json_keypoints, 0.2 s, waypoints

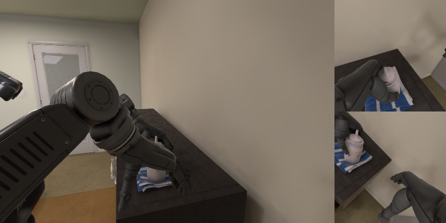R 410 -292 116, 0 0 -100, 98 18 0, 96, tips 15 -12 123, 21 106 124, 4 106 125, -12 107 121, -28 103 103. L 473 -80 78, -3 -48 -88, -100 5 1, 55, tips 15 -11 125, 21 -79 125, 4 -83 125, -12 -78 122, -28 -77 109. Camera 345 -585 346, 30 93 -20, 95 -31 0
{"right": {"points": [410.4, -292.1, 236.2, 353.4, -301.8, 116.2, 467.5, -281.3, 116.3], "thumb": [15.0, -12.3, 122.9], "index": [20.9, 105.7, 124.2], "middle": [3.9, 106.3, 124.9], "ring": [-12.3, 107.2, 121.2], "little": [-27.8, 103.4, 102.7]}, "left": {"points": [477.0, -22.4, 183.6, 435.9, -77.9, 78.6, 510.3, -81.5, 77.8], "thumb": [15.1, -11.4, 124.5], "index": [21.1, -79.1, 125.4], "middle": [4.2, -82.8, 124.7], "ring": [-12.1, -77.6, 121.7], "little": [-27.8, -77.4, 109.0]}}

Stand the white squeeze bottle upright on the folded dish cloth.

{"right": {"points": [410.4, -291.8, 236.3, 353.3, -301.5, 116.2, 467.5, -281.0, 116.4], "thumb": [15.5, -12.0, 122.5], "index": [20.8, 105.2, 124.2], "middle": [4.0, 106.5, 124.8], "ring": [-12.3, 107.3, 121.2], "little": [-28.0, 104.9, 102.3]}, "left": {"points": [477.1, -21.3, 184.2, 443.4, -77.0, 79.1, 502.8, -80.0, 78.4], "thumb": [15.9, -23.5, 123.5], "index": [20.5, -71.0, 124.4], "middle": [4.3, -80.4, 124.7], "ring": [-11.6, -75.7, 121.5], "little": [-27.7, -77.3, 109.0]}}
